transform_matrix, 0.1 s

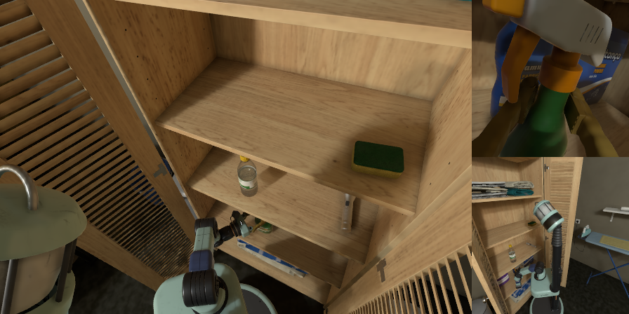R 331 -268 585, 16 -99 0, -99 -16 0, 28. Camera -128 -125 1611, 61 -9 -78, -28 -95 -11
matrix: -0.003 -0.987 0.158 0.331 0.004 -0.158 -0.987 -0.268 1.000 -0.003 0.004 0.585; gripper: 0.028

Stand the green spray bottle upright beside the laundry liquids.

matrix: -0.003 -0.986 0.164 0.332 -0.001 -0.164 -0.986 -0.268 1.000 -0.003 -0.001 0.579; gripper: 0.000
